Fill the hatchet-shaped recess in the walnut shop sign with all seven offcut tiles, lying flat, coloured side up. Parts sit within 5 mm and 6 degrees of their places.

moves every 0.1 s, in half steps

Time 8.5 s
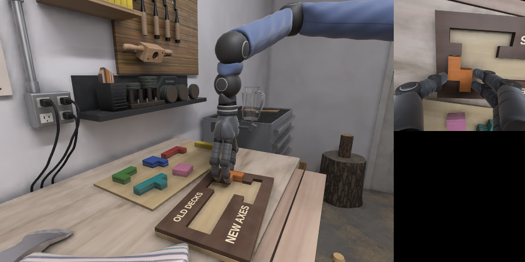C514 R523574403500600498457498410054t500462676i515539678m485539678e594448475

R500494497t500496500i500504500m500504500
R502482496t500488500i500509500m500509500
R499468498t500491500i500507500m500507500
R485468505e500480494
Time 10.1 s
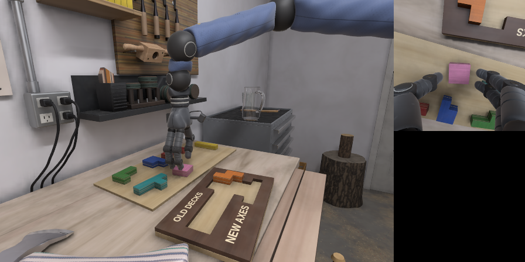C514 R487569420501600499465499406073t500452676i515547678m485547678e580445463

hold
R502500496t500504500i500496500m500496500
R502514496503500500500t500505500i500495500m500495500
R500528497504500502500i500495500m500495500
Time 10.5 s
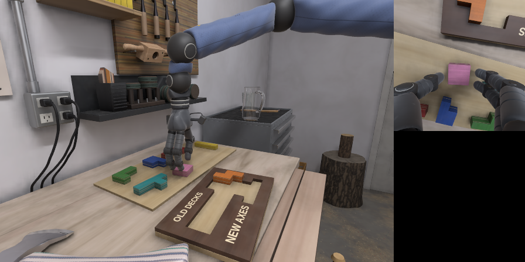C514 R487572420501600500465500406066t500455676i515543678m485544678e579446463

R500528497t500505500i500495500m500495500
R500516497t500505500i500495500m500495500
R502506496i500495500m500495500
Rt500504500i500495500m500495500
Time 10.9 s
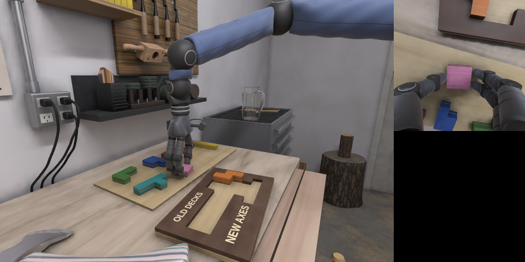C514 R487576420500600501465501406056t500460676i515538678m485538678e578449463

Rt500504500i500495500m500495500
Rt500504500i500495500m500495500
Rt500502500i500498500m500498500
Rt500508499i500494499m500495499
Rt500514497i500490498m500491498
Rt500515496i500489497m500489497
Rt500516496i500487497m500487497
R502494499
R502484499
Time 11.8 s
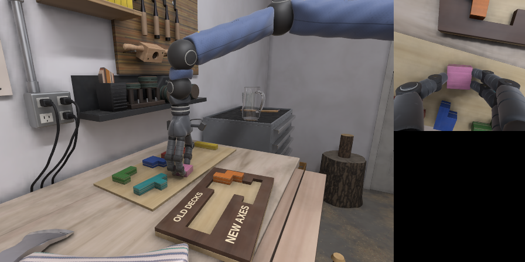C514 R487575420500600501465501406050t500463676i515535678m485535678e579449463

R502474496500496500500
R510464487500486500500
R519458476500472500500
R536460462500450500500e510462497
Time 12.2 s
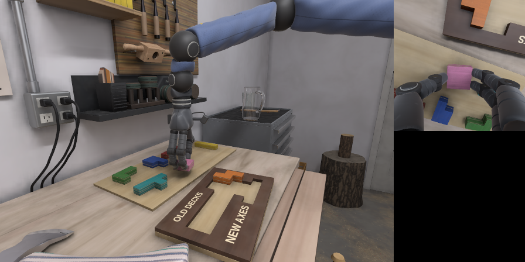C514 R489569418500600501476501403050t500463676i515535678m485535678e580444463

R550468447499428498500e510458494
R556480439499416498500e509462492
R560494435500410500500e505470490
R561498432499408498500e502474490
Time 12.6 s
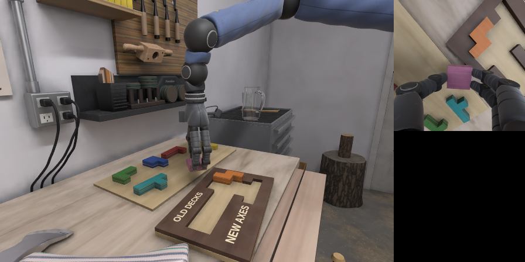C514 R501565405500600501536501407050t500463676i515535678m485535678e583434462

R560498435499410498500e498478488
R556502439499418498500e497480487
R548504448499430498500e495484488
R533506464499450498500
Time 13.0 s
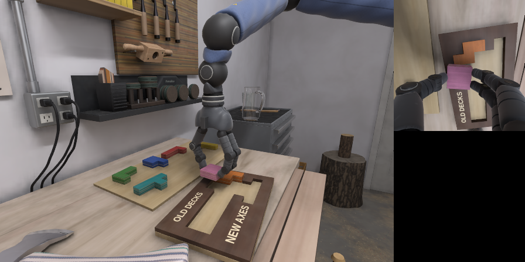C514 R513566393500600501584500445050t500463676i515535678m485535678e582429459

R520506477499470498500
R511504488499486498500
hold
R500498497
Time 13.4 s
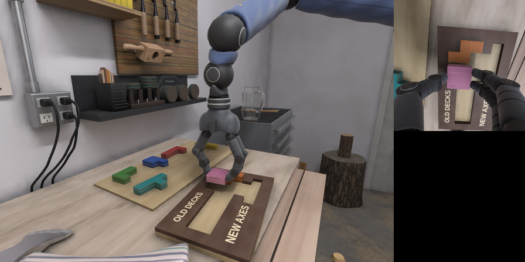C514 R516567390501600500591499458050t500463676i515535678m485535678e582428458

hold
hold
R502500499
R502502499500502503500
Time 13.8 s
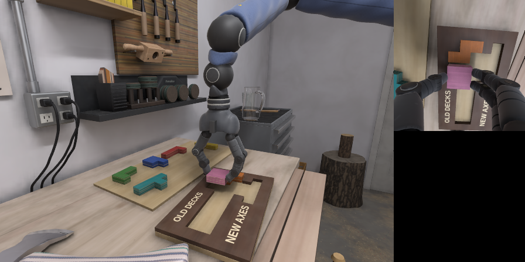C514 R516568390501600500590499457050t500463676i515535678m485535678e582429458

R502506499
R502510499
R502512499
R502508499
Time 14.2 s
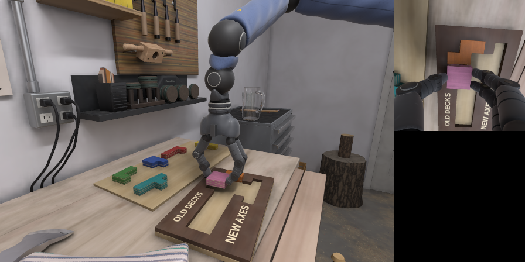C514 R516570390500600500590500457050t500463676i515535678m485535678e582431459

R502504499
R502504499
R502506499
R500506497
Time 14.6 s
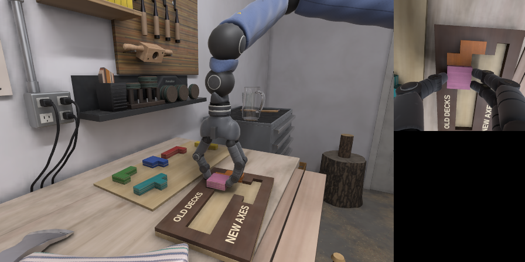C514 R516572391500600500590500457050t500463676i515535678m485535678e581432460

R499506498
R497506500
hold
hold
hold
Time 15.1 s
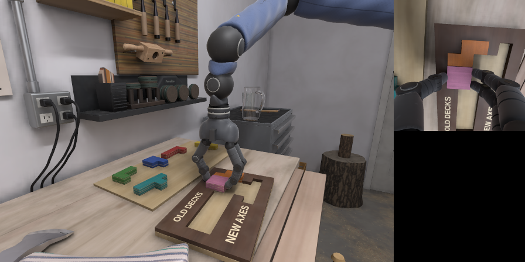C514 R515573391500600500590500457050t500463676i515535678m485535678e581433460

R500500497t500508499i500493499m500494499
Rt500501500i500499500m500499500
Rt500499500i500502500m500502500
Rt500498500i500503500m500503500
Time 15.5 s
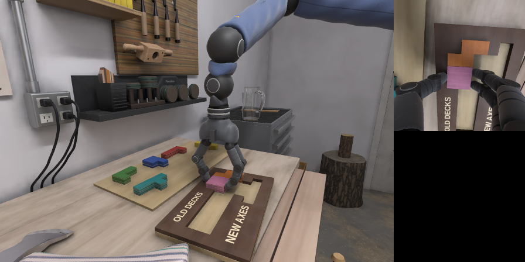C514 R515574391500600500590500457053t500461677i515537678m485537678e581433460

Rt500496500i500504500m500504500
R503496497t500492500i500508500m500508500
R503482497t500491500i500509500m500509500
R499470498500502500500t500494500e507480496
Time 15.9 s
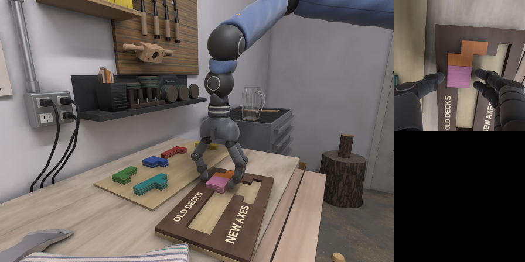C514 R515571391500600500590500456070t500453677i515545678m485545678e581433460

R489468499500514500500m500503500e503484495
R477474501502528499500
R458484507502550499500
R442494510500570500500
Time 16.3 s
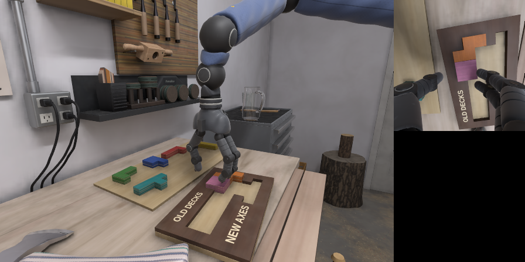C514 R509567393501600500574500433072t500452677i515547678m485547678e581431458

R432498513501582502500e474536491
R428500514501588502500e469536485
R427498513501590502500e469534482
R428496511500590500500e469536482
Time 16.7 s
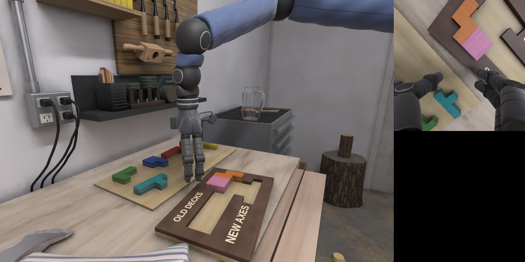C514 R492568396500600500516500401073t500452677i515547678m485547678e575438455

R427496513500590500500
R425496514501590502500
R428500514501590502500
R428498511501590502500e462520462
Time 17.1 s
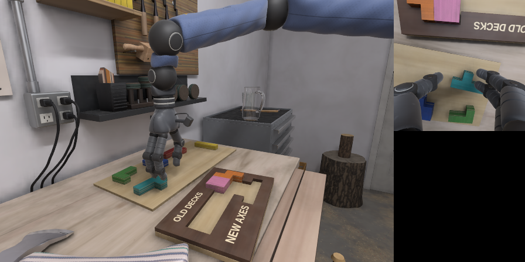C514 R476568400501600499450500414073t500452677i515547678m485547678e568447451

R427498513503590500500e460504450
R425494511503590500500e458520451
R427498513501590502500e458524451
R426498516503590503500e460518447
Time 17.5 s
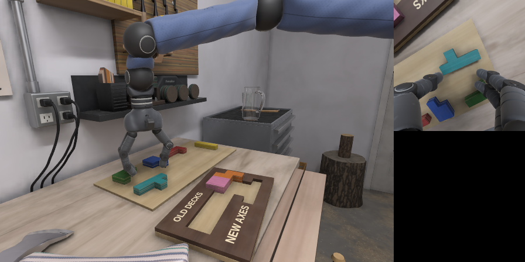C514 R459567403501600500406501466073t500452677i515547678m485547678e559449440

R426496516503590503500e458514439
R429498513501590502500e455526436
R434500509501580502500e458540439
R444506508501568502500e462546443
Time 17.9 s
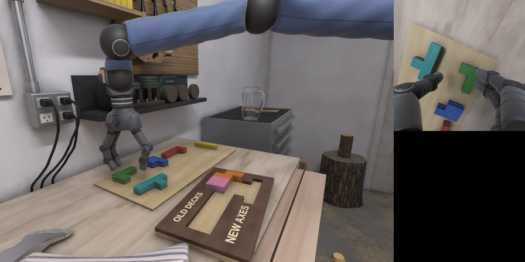C514 R444568407501600500404501528073t500452677i515547678m485547678e550454427

R461508507501550502500e471544457
R477506504503530503500e480532470
R493504501503514503500
hold
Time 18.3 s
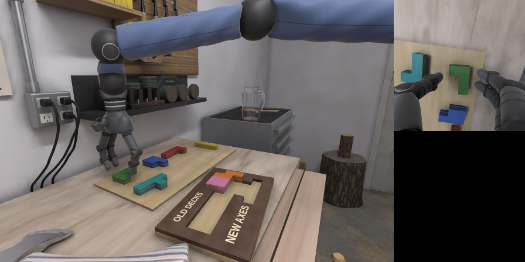C514 R439570408500600501412500548073t500452677i515547678m485547678e546459422

R502496496
hold
R500498497
hold
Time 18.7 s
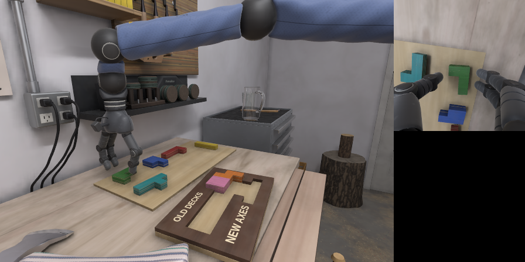C514 R439569408500600501412499547073t500452677i515547678m485547678e546459422

R502506496t500505500i500495500m500495500
R502522496
R502530496499498498500t500505500i500495500m500495500
R500524497t500505500i500495500m500495500
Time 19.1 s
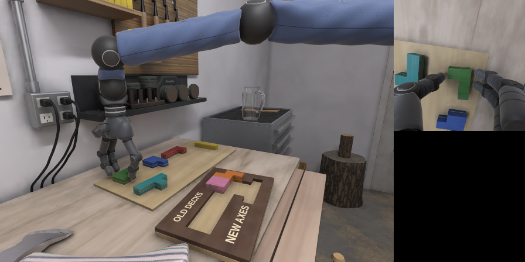C514 R439575408500600500411500547063t500457677i515542678m485542678e546462422

R500510497t500505500i500494500m500495500
R502502496t500505500i500494500m500495500
Rt500505500i500494500m500494500
Rt500505500i500494500m500494500
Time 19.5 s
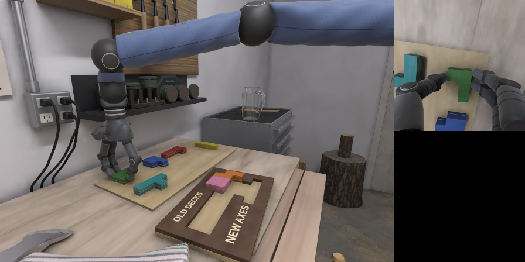C514 R439576407500600500411500546053t500462677i515537679m485536679e545463421

Rt500501500i500498500m500499500
Rt500507498i500495498m500496498
Rt500513497i500491498m500492498
Rt500517496i500488497m500488497
hold
Ri500487497m500488497
R503490497t500515496
R503480497
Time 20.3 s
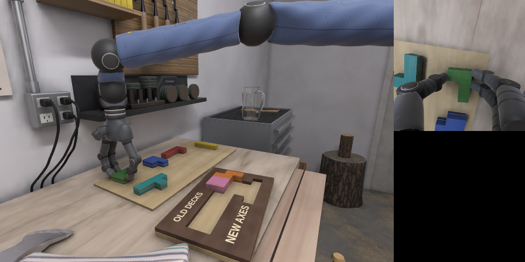C514 R439575407500600500411500546050t500464677i515536678m485535678e545463421

R512468495501496502500
R528460492500490500500
R552458493500478500500e527456540
R576464488500466500500e544430555
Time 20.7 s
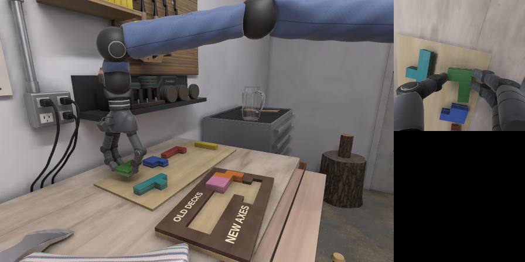C514 R445568407500600500408500539050t500464677i515536678m485535678e550455428

R598472485499456498500e553430562
R611486482499450498500e556452568
R613496482499450498500e556470568
R615500481499448498500e555472561
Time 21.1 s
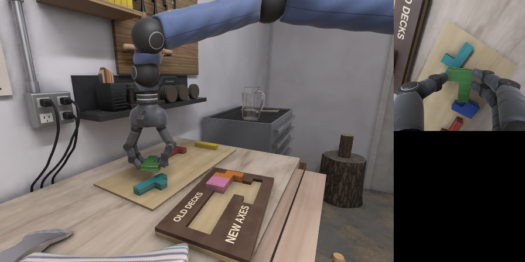C514 R468565403499600501400499504050t500464677i515536678m485535678e564442444

R615500481497448497500e552484558
R616498482499448496500e554488557
R615498481499448496500
R615498481499448498500
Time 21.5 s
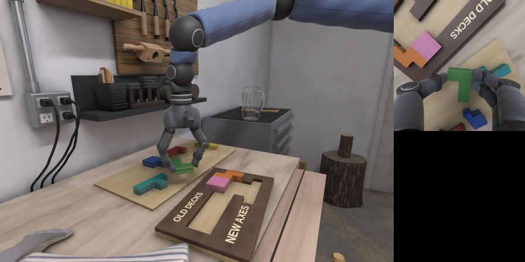C514 R493565400500600500406500466050t500464677i515536678m485535678e576437457

R615498481499448498500e552484542
R617500479499448496500e547484536
R615498481500448497500e547482533
R615500481499448498500e549484532
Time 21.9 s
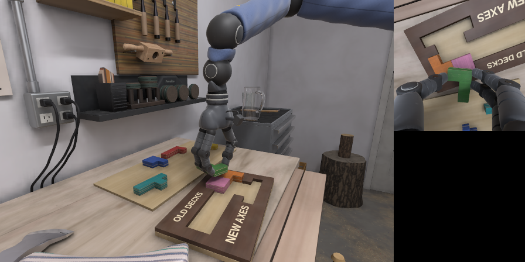C514 R518565396500600500426500432050t500464677i515536678m485535678e588432465

R608502482497450497500e544490530
R596504483497456497500e536494524
R573508487500466497500e525502520
R549508490500478497500e515508514
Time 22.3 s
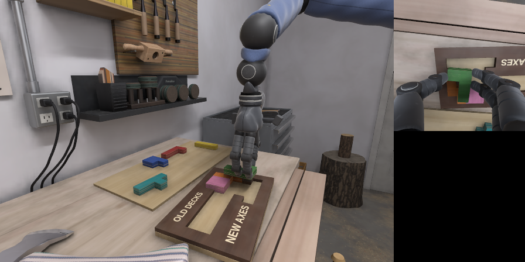C514 R538566393500600499452499412050t500464677i515536678m485535678e596430470

R526504494499488498500e509506508
R510500497e507502505
Re503504503
hold
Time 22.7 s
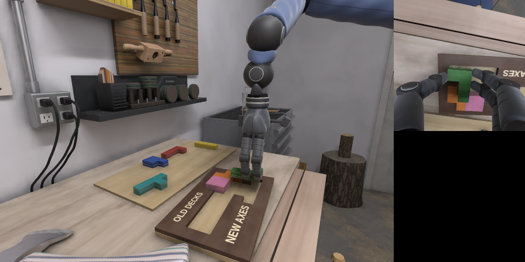C514 R542567393501600499457499410050t500464677i515536678m485535678e597430471

hold
R502500496502498499500
R502502496503496500500
R502508496
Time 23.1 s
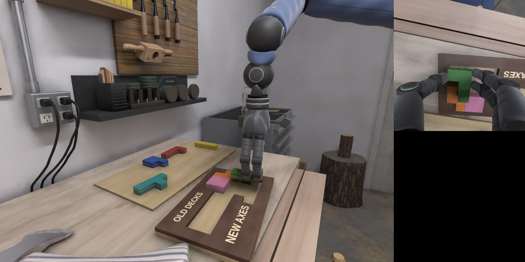C514 R542568392501600500458500409050t500464677i515536678m485535678e596430470

R503512497
R502512499
R499508498
R500506497
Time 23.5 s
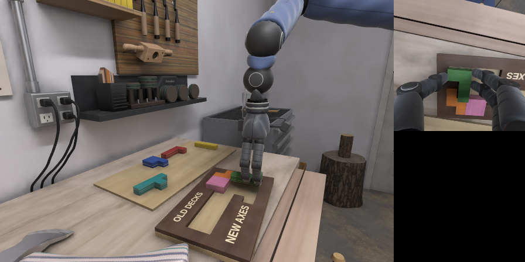C514 R542571393501600500458500409050t500464677i515536678m485535678e595432471

R500504497
R500506497
R502506499
R503506500
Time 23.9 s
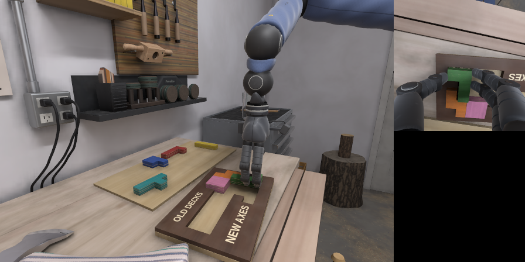C514 R542572393501600500458500409050t500464677i515536678m485535678e594433471

R503502500500498500500
hold
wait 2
R502500499t500508498i500493499m500494499
Rt500499500i500499500m500499500
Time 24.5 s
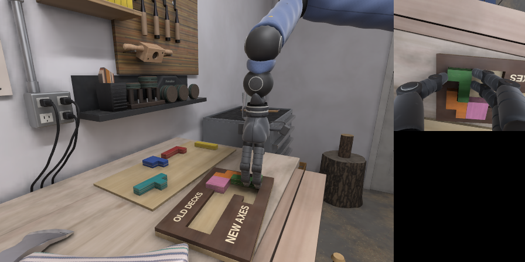C514 R542573393501600500459500409050t500463677i515536678m485536678e595434471

Rt500499500i500502500m500502500
R500498497t500498500i500503500m500503500
Rt500497500i500504500m500504500
R502496496t500492500i500507500m500507500
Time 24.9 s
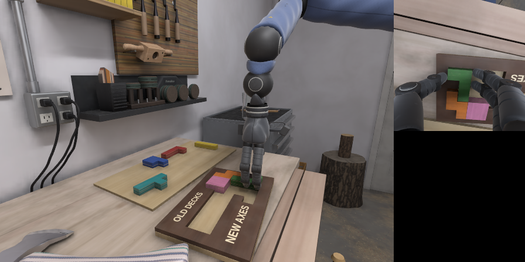C514 R542573393501600500459500409056t500461677i515539678m485539678e594434471

R502482496t500491500i500508500m500508500
R497468497500502500500
R485468497500512500500
R467478499502524499500
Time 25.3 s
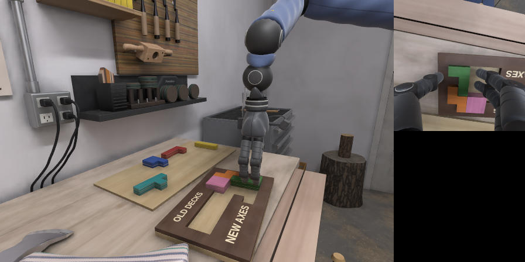C514 R541568393501600499455500410072t500452677i515546678m485546678e596432471

R442490500502540499500m500501500e476502484
R418496502501556502500e466512479
R403498501501568502500e459520477
R398496503501574502500e457524474
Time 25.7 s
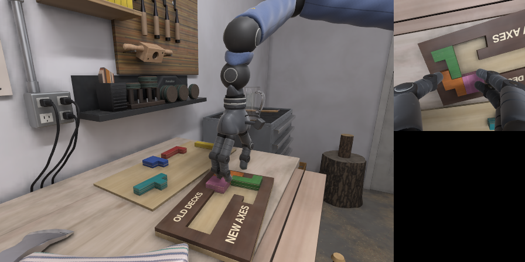C514 R524568394501600500424501435072t500452677i515547678m485546678e588433466

R395496503501576502500e454526471
R393496502501576502500
R393496502501574502500
R393498502501574502500
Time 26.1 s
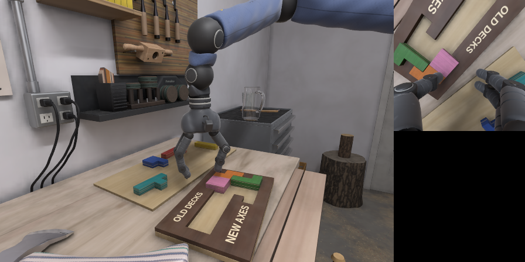C514 R501567395502600499401502487072t500452677i515547678m485547678e578439459

R395498503501574502500e449532459
R398498503503574503500
R405500502503568503500
R419506501501558502500
